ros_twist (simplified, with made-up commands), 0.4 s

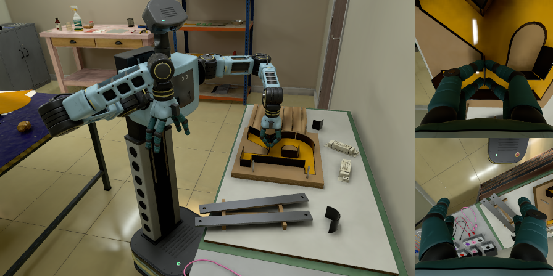R 337 -270 326, 0 0 -100, 0 100 0, 112, tips 19 -66 131, 19 66 131, -19 66 131, -19 -66 131. L 418 240 91, 0 0 -100, 90 43 0, 0, tips 19 8 130, 19 -6 130, -19 -5 131, -19 8 130. Base. Camera 957 -815 794, -56 66 -50, 77 63 -3

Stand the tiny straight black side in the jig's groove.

right_twist: {linear: {x: 0.000, y: 0.000, z: 0.000}, angular: {x: 0.00, y: 0.00, z: 0.00}}
right_gripper: {position: 0.112}
right_thumb: {thumb_x: 0.000, thumb_y: 0.000, thumb_z: 0.000}
right_index: {index_x: 0.000, index_y: 0.000, index_z: 0.000}
right_middle: {middle_x: 0.000, middle_y: 0.000, middle_z: 0.000}
right_ring: {ring_x: 0.000, ring_y: 0.000, ring_z: 0.000}
left_twist: {linear: {x: -0.003, y: -0.001, z: -0.023}, angular: {x: 0.00, y: 0.00, z: 0.01}}
left_gripper: {position: 0.000}
left_thumb: {thumb_x: 0.000, thumb_y: 0.000, thumb_z: 0.000}
left_index: {index_x: 0.000, index_y: 0.000, index_z: 0.000}
left_middle: {middle_x: 0.000, middle_y: 0.000, middle_z: 0.000}
left_ring: {ring_x: 0.000, ring_y: 0.000, ring_z: 0.000}
cmd_vel: {linear: {x: 0.000, y: 0.000}, angular: {z: 0.000}}
